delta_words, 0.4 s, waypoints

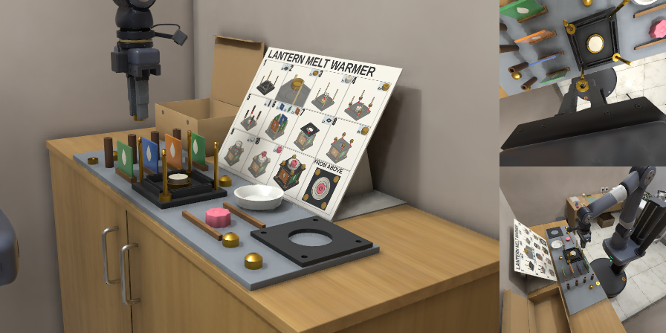R -210 242 1176, 0 100 0, 55 0 -84, 23. Base. Camera 414, 0 29 96, 100 -1 0

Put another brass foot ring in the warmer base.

R down 65 tipaway 0 close 10 B500500500
